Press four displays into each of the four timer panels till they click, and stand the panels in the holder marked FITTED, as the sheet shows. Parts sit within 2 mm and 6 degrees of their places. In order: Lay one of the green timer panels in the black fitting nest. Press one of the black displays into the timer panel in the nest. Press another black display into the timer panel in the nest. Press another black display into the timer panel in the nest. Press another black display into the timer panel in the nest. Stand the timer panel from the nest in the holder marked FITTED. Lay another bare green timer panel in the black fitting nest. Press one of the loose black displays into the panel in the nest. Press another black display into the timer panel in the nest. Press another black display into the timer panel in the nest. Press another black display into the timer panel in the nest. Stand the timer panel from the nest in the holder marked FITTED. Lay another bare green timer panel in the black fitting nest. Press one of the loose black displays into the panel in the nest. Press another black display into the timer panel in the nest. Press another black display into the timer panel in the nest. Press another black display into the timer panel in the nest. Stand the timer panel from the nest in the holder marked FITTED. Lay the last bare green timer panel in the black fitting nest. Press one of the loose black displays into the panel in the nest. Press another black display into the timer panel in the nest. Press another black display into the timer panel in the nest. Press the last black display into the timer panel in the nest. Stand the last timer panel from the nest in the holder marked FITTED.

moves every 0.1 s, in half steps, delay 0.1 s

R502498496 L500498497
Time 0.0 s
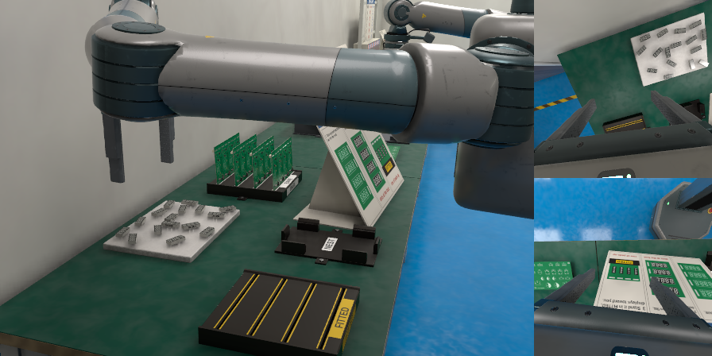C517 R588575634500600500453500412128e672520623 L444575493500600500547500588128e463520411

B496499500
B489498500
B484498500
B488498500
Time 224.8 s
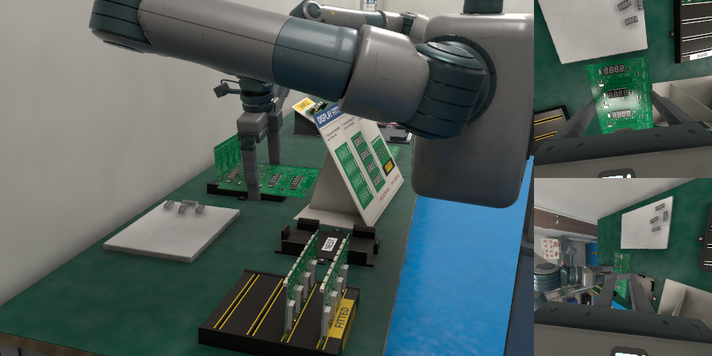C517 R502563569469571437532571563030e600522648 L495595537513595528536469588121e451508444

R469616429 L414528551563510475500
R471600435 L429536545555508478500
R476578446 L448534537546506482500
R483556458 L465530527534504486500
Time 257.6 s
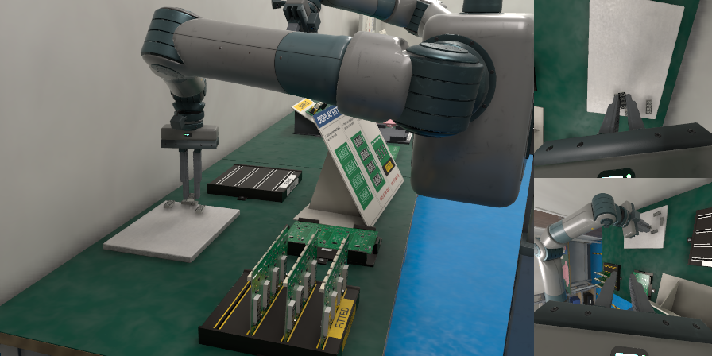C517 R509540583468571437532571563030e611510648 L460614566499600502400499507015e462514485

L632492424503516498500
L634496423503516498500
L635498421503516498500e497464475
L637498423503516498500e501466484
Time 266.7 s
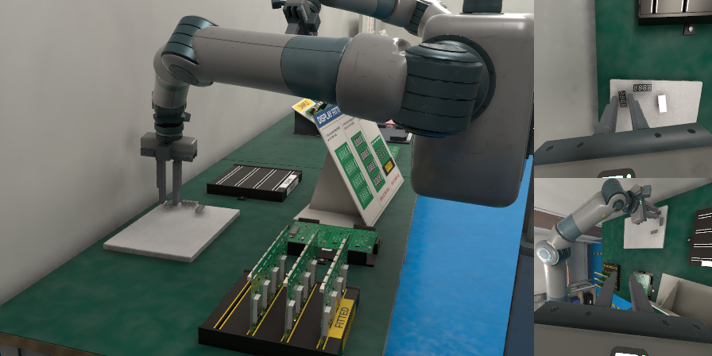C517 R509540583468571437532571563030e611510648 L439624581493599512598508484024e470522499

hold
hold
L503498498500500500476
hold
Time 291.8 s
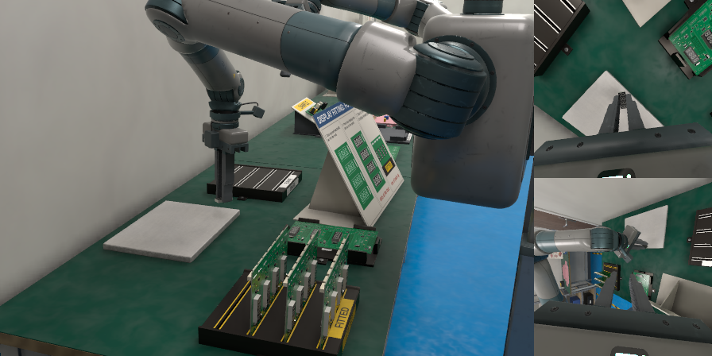C517 R509540582468571437532571563030e611510648 L480613557497600499543501410015e466501486

L614498419498614501500e500472483
L617498422498614501500
L620498427500614503500
L624498432500614503500
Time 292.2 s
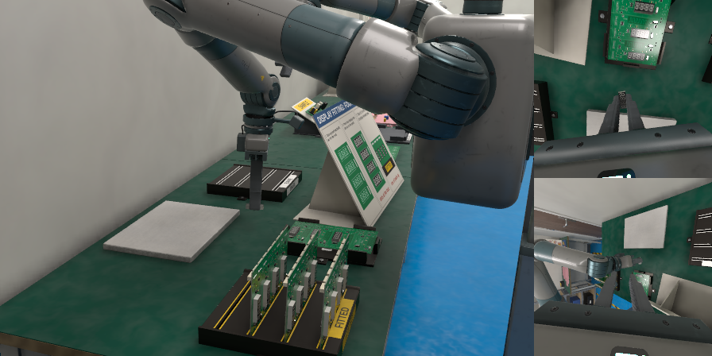C517 R509540583468571437532571563030e611510648 L501613543495600502471500404015e466496484

L624498437501614502500e516488523
L627498440500614500500e524488534
L627498444500614500500e532490546
L631498447501614502500e540490557
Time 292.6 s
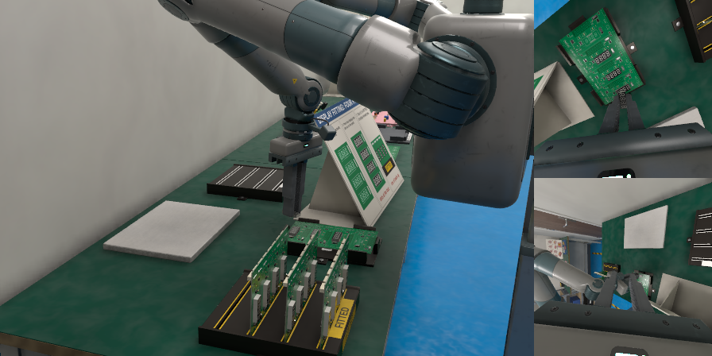C517 R509540583468571437532571563030e611510648 L522613534496600505418500443015e470493490

L632500448503612500500e546498565
L629504450503610500500e552502571
L615514455502600499500e550514570
L596524462502586499500
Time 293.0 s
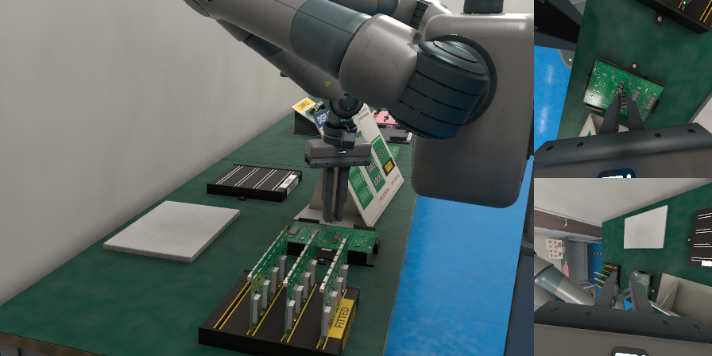C517 R510540583468571437532571563030e611510648 L543614526499600508400499501015e479493502

L566528473500566497500e520544542
L541530481500548497500e498560521
L520524491502530499500e489550508
L510516493502516499500e490532503
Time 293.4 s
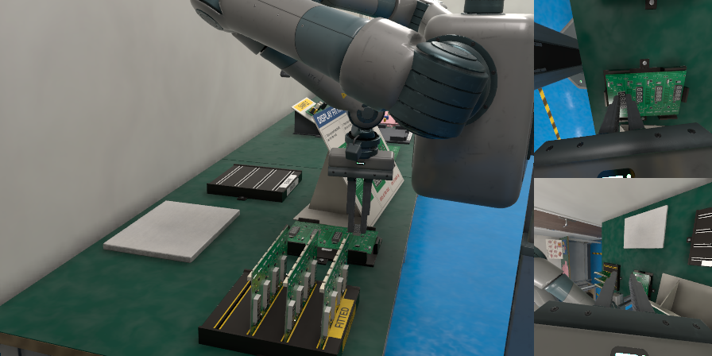C517 R509540583468571437532571563030e611510648 L549618524502600508404500527015e481501507

L505508497500508500500e497514502
hold
hold
hold
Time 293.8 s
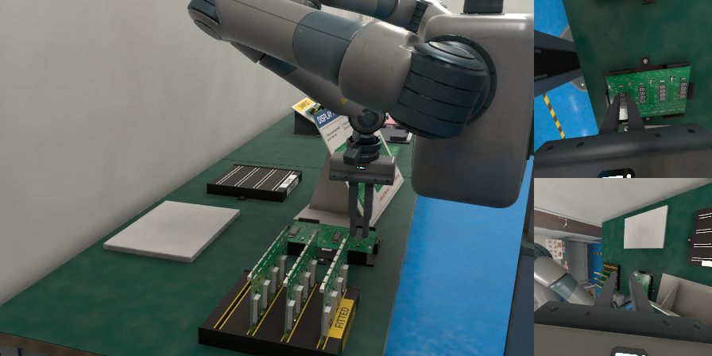C517 R510540583468571437532571563030e611510648 L550620524503600508405500530015e481503508

hold
L498508497503500500500
L499514496504500499500
L499514496
L502510496
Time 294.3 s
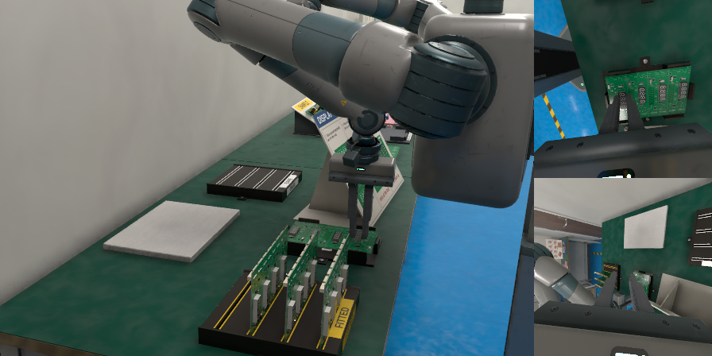C517 R509540583468571437532571563030e611510648 L550621524503600509405500530015e480505508

L505504497
L508502497
L509502496e500514503
L511502495e494524499
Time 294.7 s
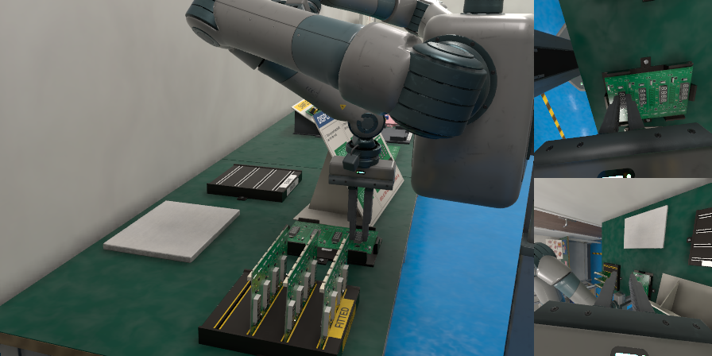C517 R509540583468571437532571563030e611510648 L550621524502600510405499530015e480506508

L505502494e483532490
L502502489e475530481
L499502488e476526480
L498502487e484516484
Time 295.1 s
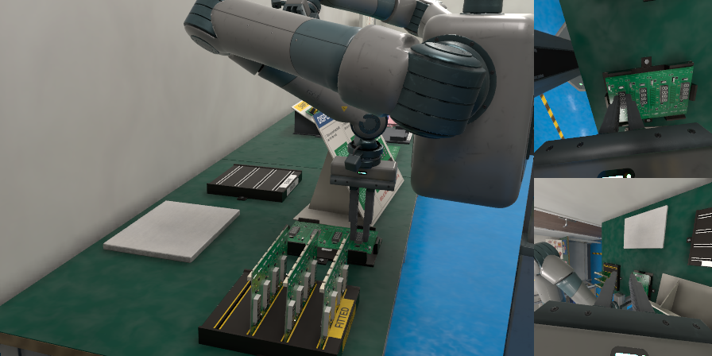C517 R509540583468571437532571563030e611510648 L550622523502599510405499530015e477510506

L499504491496500501500e496504498
L500506493492500503500
L499508496486500505500
L500506497483502504500e517500517
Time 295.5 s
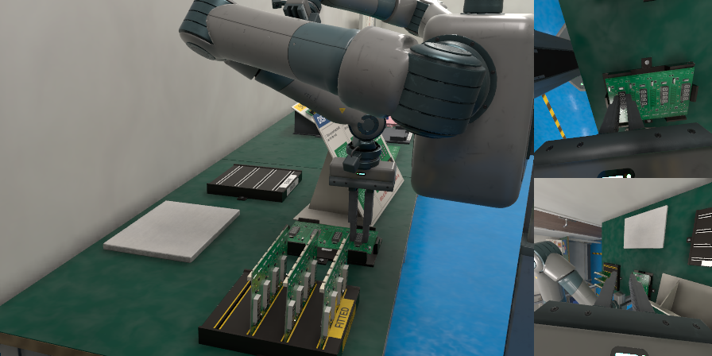C517 R510540583468571437532571563030e611510648 L550622523502600508405500531015e478511507

hold
L500504497492500503500
L502504496498500501500
hold
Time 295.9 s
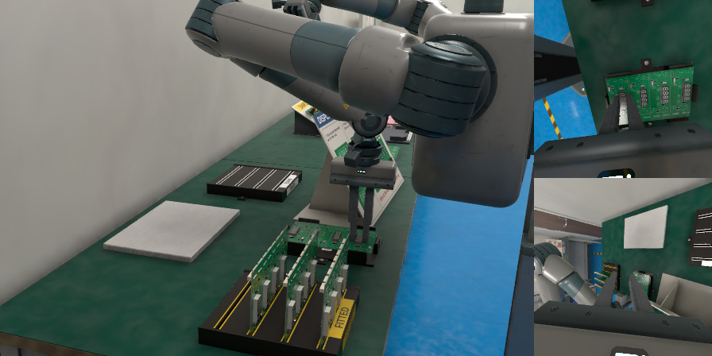C517 R509540582468571437532571563030e611510648 L550622523500600502405500531015e479510509

hold
L502508496
L502510496500502500500
L502512496
L502512496
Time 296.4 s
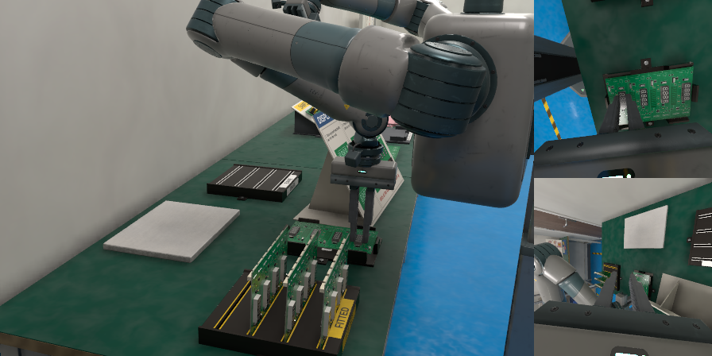C517 R509540583468571437532571563030e611510648 L550623523500600502405499532015e479511509

hold
hold
L502508496
L502502496
hold
L502500496
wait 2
L502500496499500498510
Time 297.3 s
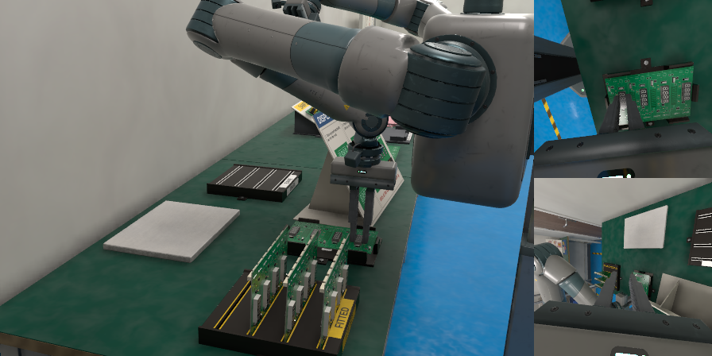C517 R509540583468571437532571563030e611510648 L550623523500600502405499532015e479511509

L502500496499500498505
L500498497500500500500
L499490498
L499480498500504500500
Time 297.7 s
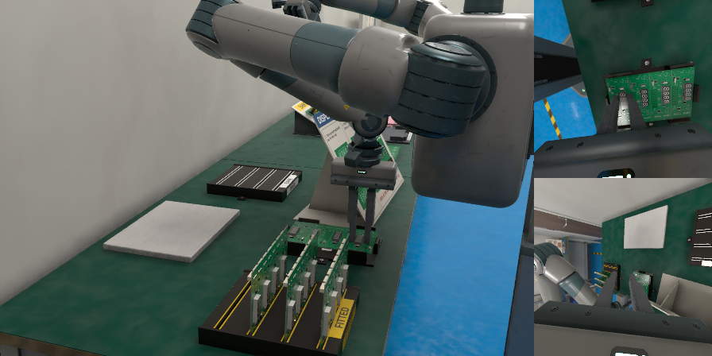C517 R509540583468571437532571563030e611510648 L550623523500600502405500532020e479511509

L494476502500524500500
L488476504500548500500
L477480509500576500500e504450485
L466482514498598501500
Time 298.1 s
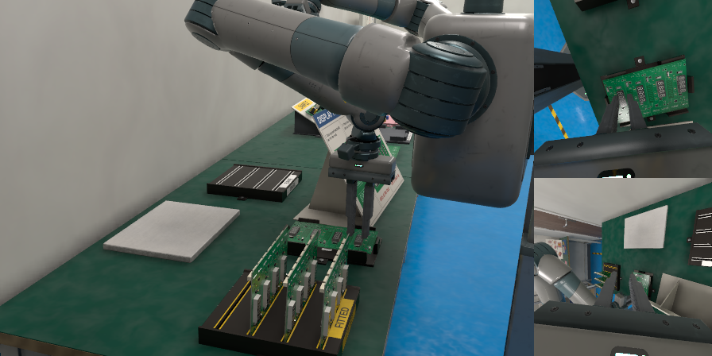C517 R509540583468571437532571563030e611510648 L548619524501600501415500552020e479505507

L458486517498610501500
L456488517498616501500e498452477
L454490518500618500500e498456477
L454490518500616500500
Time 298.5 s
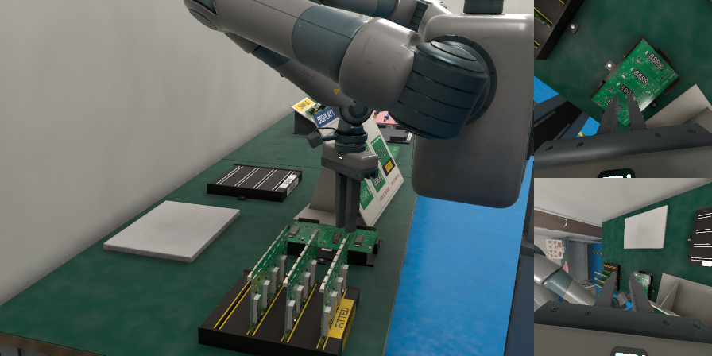C517 R509540583468571437532571563030e611510648 L541617527501600500463500593020e479496503

L458492517501606502500
L465494513501590502500
L475496510501570502500e497488490
L480498507500550500500e500490493
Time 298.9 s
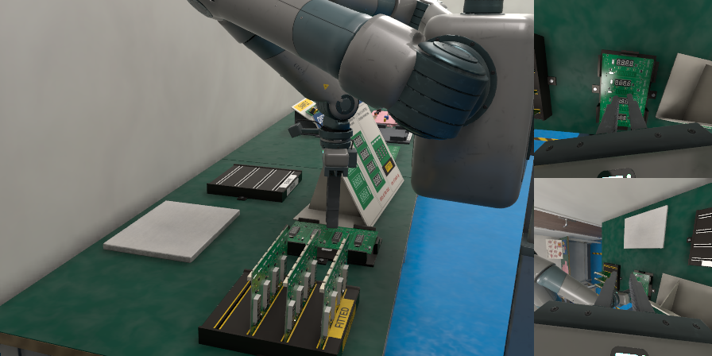C517 R509540583468571437532571563030e611510648 L534616530500600500521500598020e478492500

L488498504500532500500e499494496
L493498500500518500500
hold
L499498498501504502500
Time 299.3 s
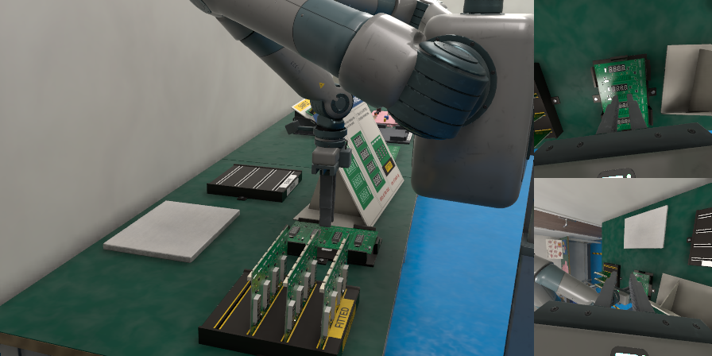C517 R509540583468571437532571563030e611510648 L533616531500600500531500595020e478491500

hold
hold
L503498498500500500500
hold
hold
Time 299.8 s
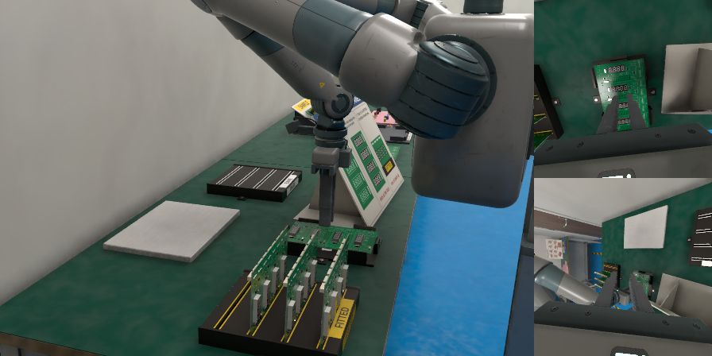C517 R509540583468571437532571563030e611510648 L533616531500600500532500595020e478491500

L500500497
hold
hold
L499500498
hold
L500500497
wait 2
L500504497500500500540
L502508499500500500540
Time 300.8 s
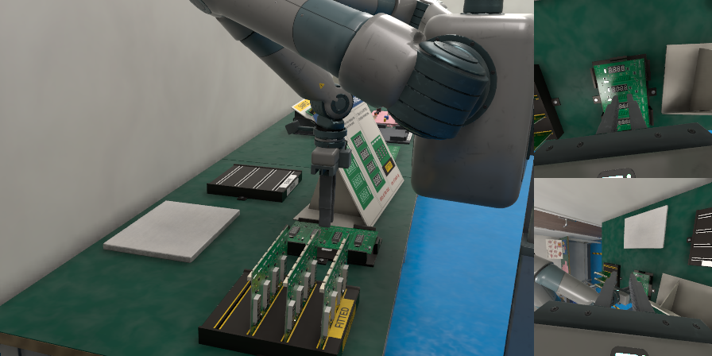C517 R509540583468571437532571563030e611510648 L533616531500600500532500595028e478492500

L502512499500500500540
L503512498500500500540
L503512498500500500540
L503514498500500500531
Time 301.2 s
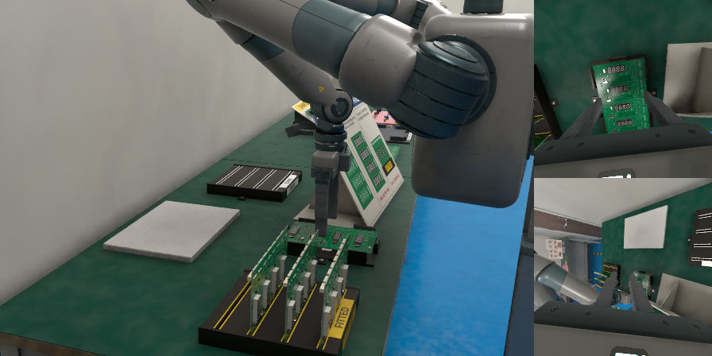C517 R509540583468571437532571563030e611510648 L533618531500600500532500595107e478494501

L500520497
L500530497
L500534497
L500534497e490548507
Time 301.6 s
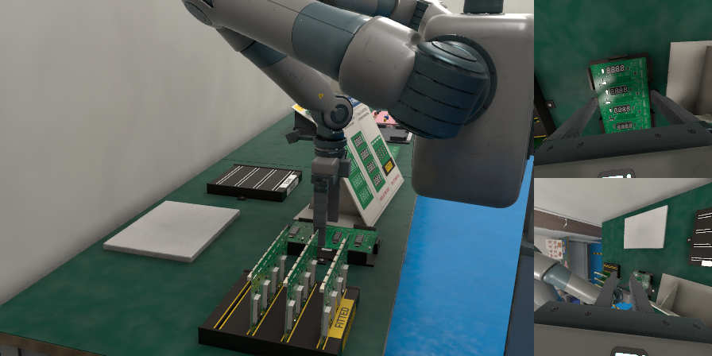C517 R509540583468571437532571563030e611510648 L533623531500600500532500595127e478498502

L500528497e482548498
L500520497e482546495
Le487530495
hold
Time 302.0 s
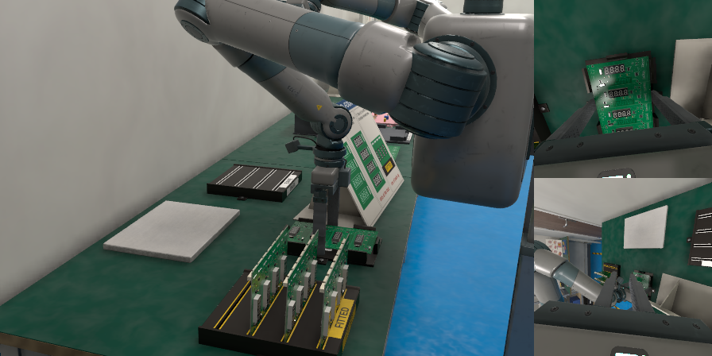C517 R509540583468571437532571563030e611510648 L533627531500600500532500595127e475505502

hold
hold
hold
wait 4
L502498499500500500472
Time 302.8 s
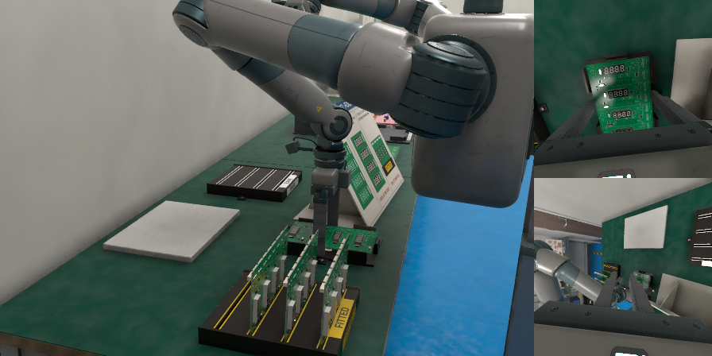C517 R509540583468571437532571563030e611510648 L533627531500600500532500595127e475505502

hold
L502498496
hold
L502490496
L502480496
L496460498
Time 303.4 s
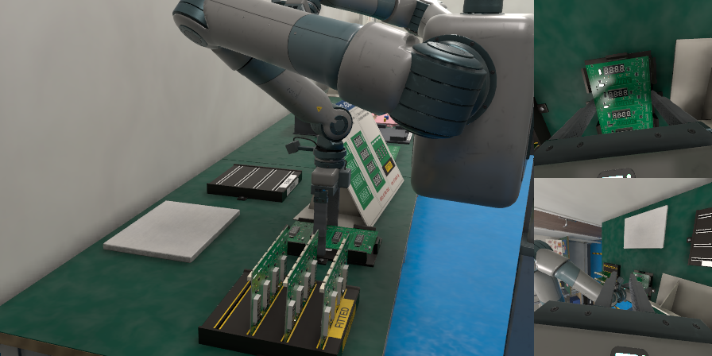C517 R509540583468571437532571563030e611510648 L533626531500600500532500595121e475504502

L486438498
L463414499
L433398498
R497508490 L404392499e463418389
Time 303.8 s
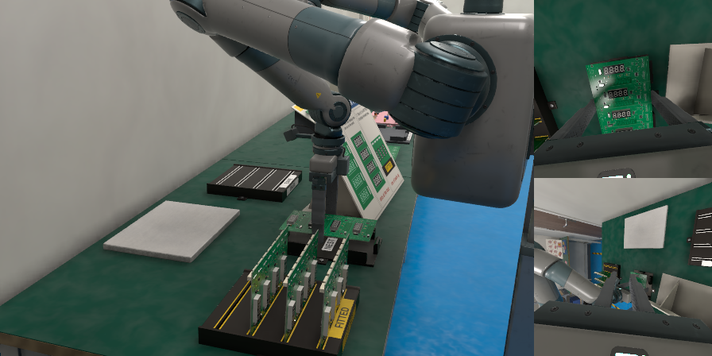C517 R509540583468571437532571563030e611510648 L530616531500600500532500595121e473494494

R492528479 L384394499e463428379
R483558463 L379406505510502497500
R475588447 L383424514527504490500
R468610434e452526502 L387446524543508484500
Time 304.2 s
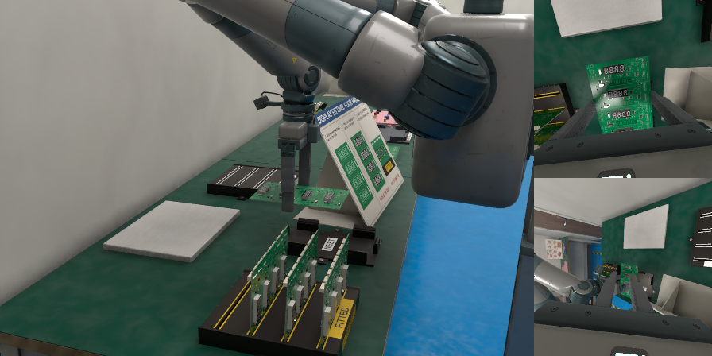C517 R507548578468571437532571563030e608512648 L509598532502600505533494594121e465485471

R464620428e441528500 L389468534557510480500
R462624426501500502500 L396492544564512477500
R464624425 L404514551566512475500e444634344
R468616430 L416528552563510475500e459646372
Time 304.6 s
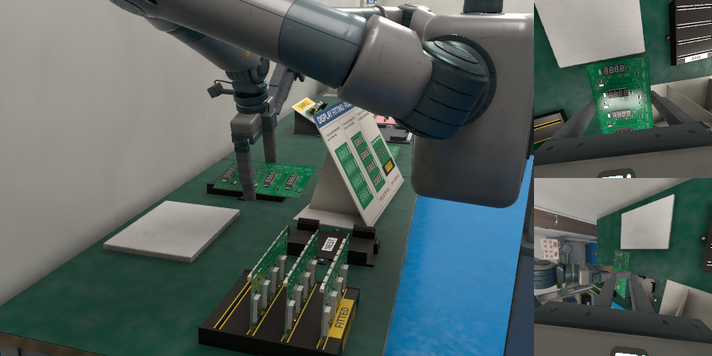C517 R501566568468571437532571563030e598517648 L493595538515593533536464586121e453499442

R472600436 L430536547555510478500
R476580446 L448534537545506480500
R483556458 L465528527534504486500
R489536471 L479520519523502491500
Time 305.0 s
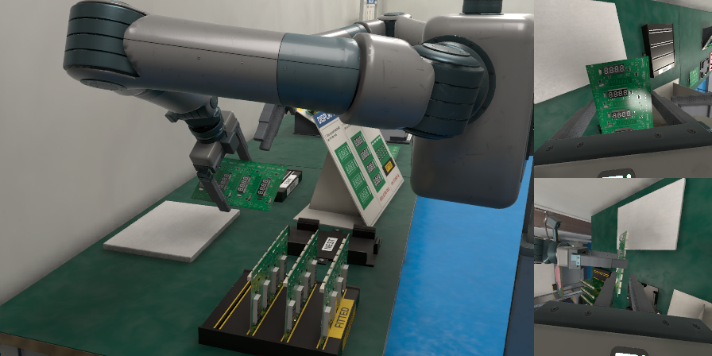C517 R496582558468571437532571563030e587522646 L482600546529577557533436569121e449521427

R495520482 L491512511514502495500
R497510490 L497506507
L500502503503500498500
hold
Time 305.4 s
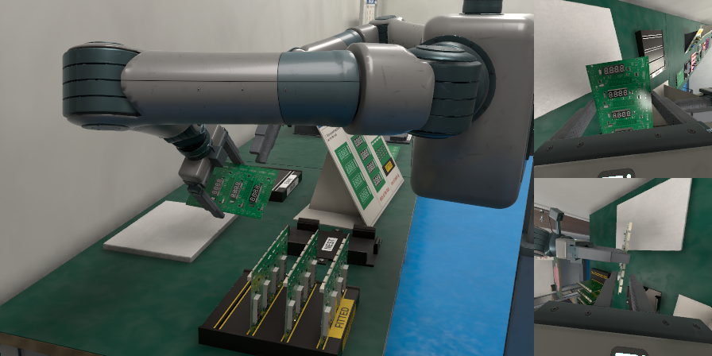C517 R495586555468571437532571563030e585523646 L480603548531571563532430564121e449527425

hold
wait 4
R503498500 L504498499
hold
hold
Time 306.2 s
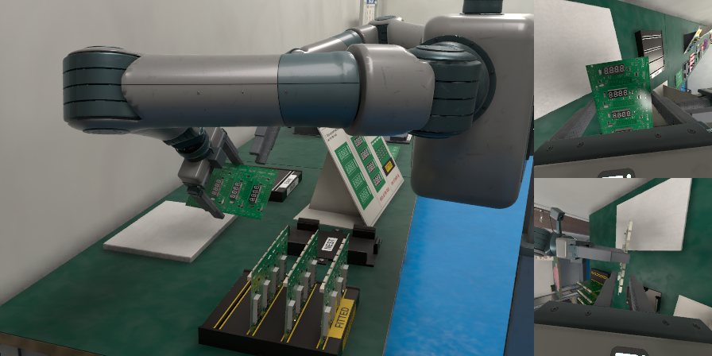C517 R495586555468571437532571563030e585523646 L480603548532571563532429563121e449528425

hold
hold
R497512485
R492524474
R489534466
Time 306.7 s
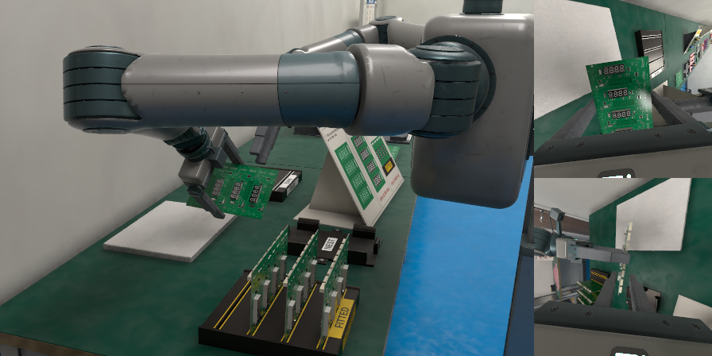C517 R495587554468571437532571563030e583523645 L480603548532571563532429563121e449528425

R487534465e460510489
R492528471e465510488
R494518477498500501500e474506491
hold
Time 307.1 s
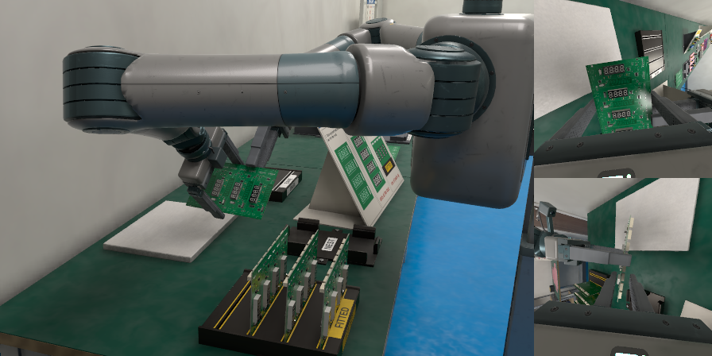C517 R492593549468571437532571563030e578525644 L480603548532571563532429563121e449527425

hold
R500500497500500500500
hold
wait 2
R502498499500500500470
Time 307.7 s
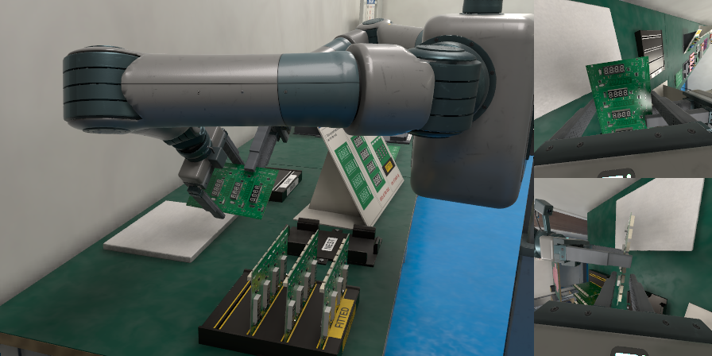C517 R492594548468570436532571563030e577525643 L480603548532571563532429563121e449527425

hold
hold
hold
L502496499
hold
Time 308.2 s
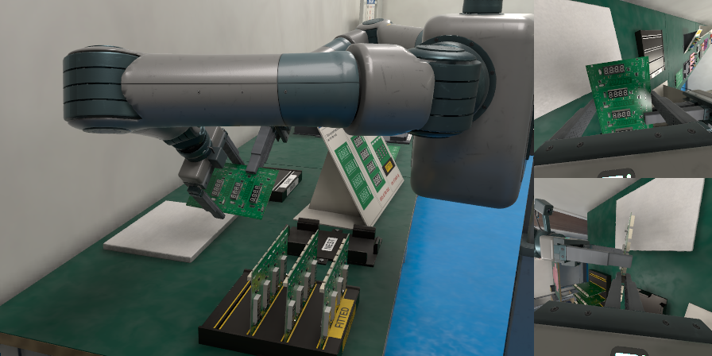C517 R492594548468570436532571563008e577525643 L480603548532571563532430564121e449527426

hold
L502498499501500502510
hold
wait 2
L499490491
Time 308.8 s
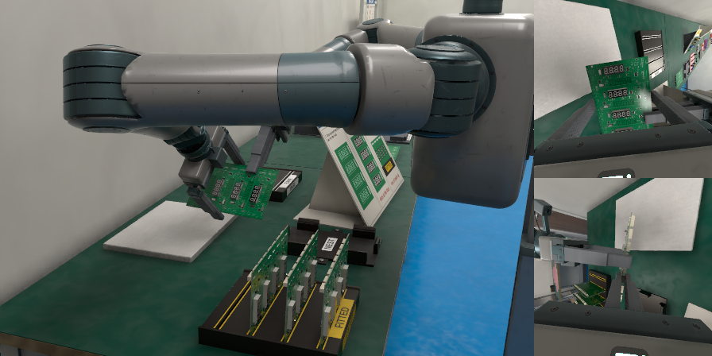C517 R492594548468570436532571563008e577525643 L480603548531571563532429563128e449527426

L493478480
L481460462
L465448444
L441444427e516496418
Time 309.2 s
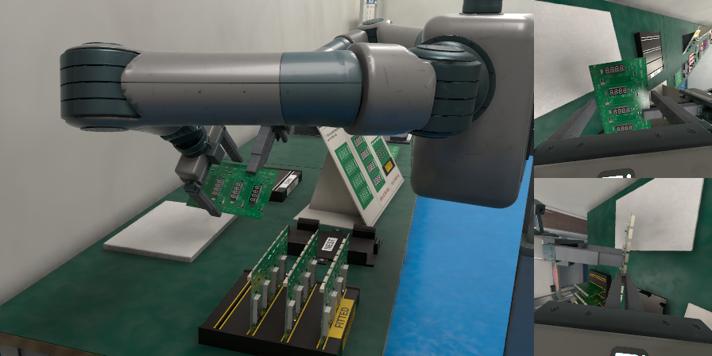C517 R492594548468570436532571563008e577525643 L477598543531571563532430563128e450526419

L420448414e519502413
R502496486504492499500 L402458410e522508413
R506494467508480497500 L391466411e522516421
R507494437517462496500 L395476417e519518440
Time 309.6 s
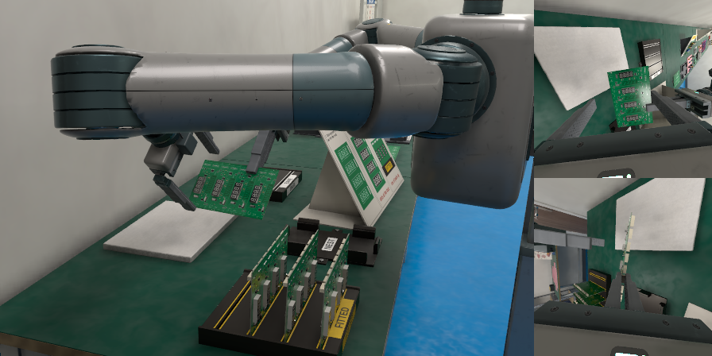C517 R492594546471572436530570565008e575524642 L462590529531571563532430563128e454526404

R507492407525442494500 L405482428e514516458
R509492384534428496500 L426488444e510510473
R509490374538422498500 L447492459e504508485
R508486372538420502500 L467494474500500500500e501504494
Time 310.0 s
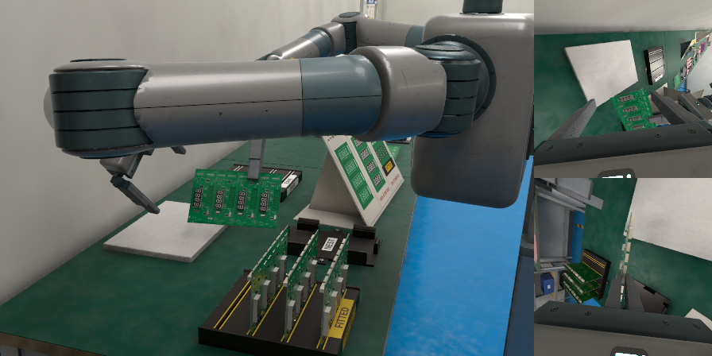C517 R493593529496582444504557582008e551518630 L448588519532571563532429563128e456528397

R507486375538420505500
R504486377537420511500 L497496495
R502486378535420515500
R499486378531420520500
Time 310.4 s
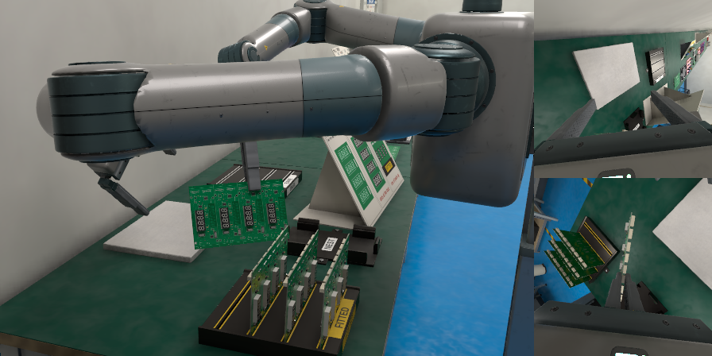C517 R493591509514593466463537585008e526509603 L445588517532571563532429563128e456528396

R497486377529420524500
R494486377527420528500
R493486375524420530500
R491494384519424531500
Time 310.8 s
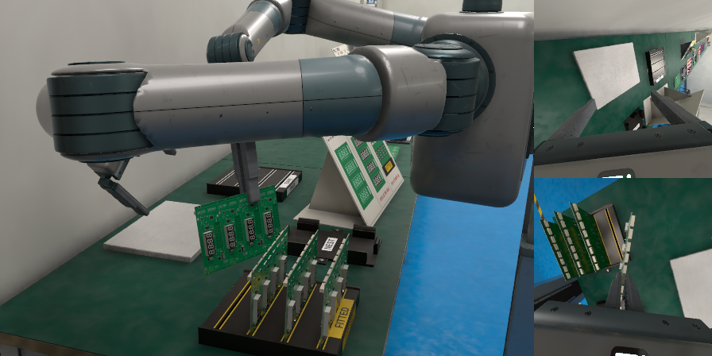C517 R492589485510599490420514558008e513502574 L445588517532571563532429563128e456528397

R492504395515432528500
R494514419509448523500
R497524443505468514500
R499526467
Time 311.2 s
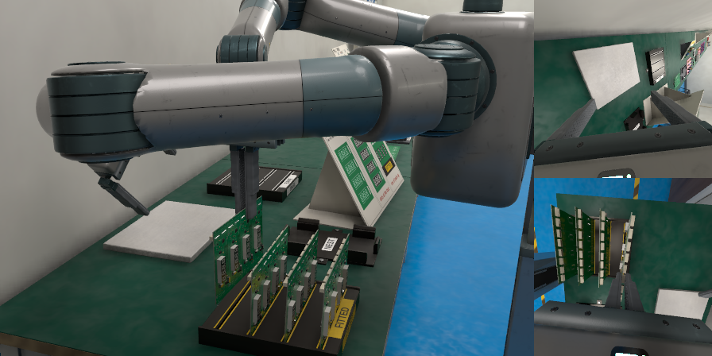C517 R491591473500600498406501534008e509501554 L445588517532571563532429563128e456528397

R501522484500494503500
R501512494
hold
R503500500
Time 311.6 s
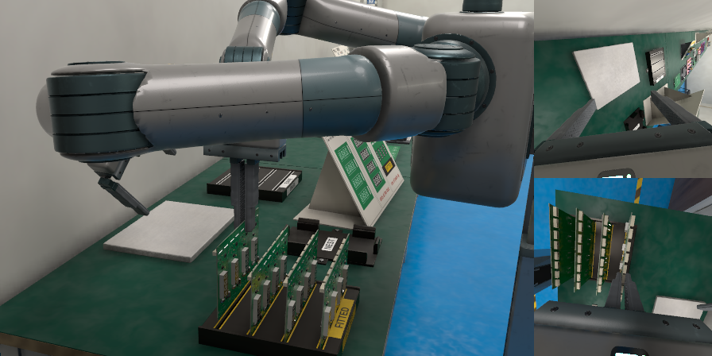C517 R490594471499600498405500532008e508503552 L445588517532571563532429563128e456528397

hold
hold
hold
R503498500
hold
R504498502 L502496503
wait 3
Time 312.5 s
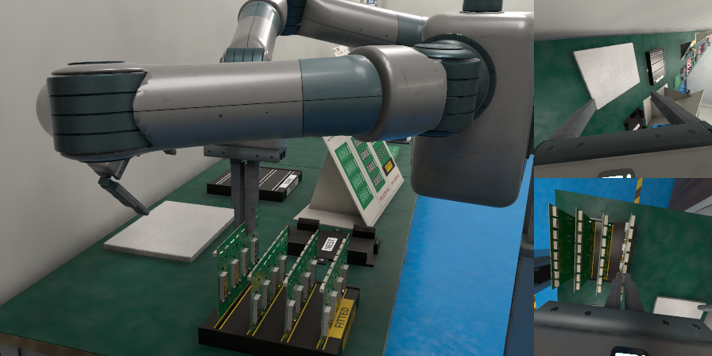C517 R490594471499600497405500532008e508503552 L445588517532571563532429563128e456528397

L503498500
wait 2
R501506502
R500512500
R501516502
R501516502
